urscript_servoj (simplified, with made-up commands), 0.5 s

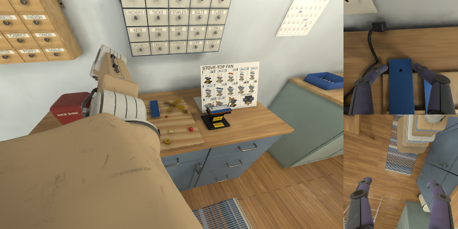R joints 134 27 -94 120 -84 41 94, 295 -181 255, 0 0 -100, 0 100 0, 126, tips 0 -74 146, 0 74 147. L joints 149 80 83 50 43 16 -72, 4 875 25, 10 38 -92, 97 -24 0, 57, tips 0 36 146, 0 -37 147. Torso joints 539. Base. Head 65 42. Camera 52 79 520, 31 67 -67, 91 -42 0
right: servoj([2.3336, 0.4661, -1.6485, 2.0859, -1.4581, 0.7109, 1.6363])
right: rq_move(0)
right: set_thumb([0.000, -0.074, 0.146])
right: set_index([0.000, 0.074, 0.147])
left: servoj([2.6022, 1.3990, 1.4468, 0.8642, 0.7531, 0.2720, -1.2491])
left: rq_move(139)
left: set_thumb([0.000, 0.036, 0.146])
left: set_index([0.000, -0.037, 0.147])
set_torso([0.539])
set_base([0.000, 0.000, 0.0000])
set_head([1.1344, 0.7348])

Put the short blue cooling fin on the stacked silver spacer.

left: servoj([2.6196, 1.3469, 1.3211, 0.8944, 0.9242, 0.3975, -1.1710])
left: rq_move(137)
left: set_thumb([0.000, 0.037, 0.146])
set_base([0.000, 0.000, -0.0003])
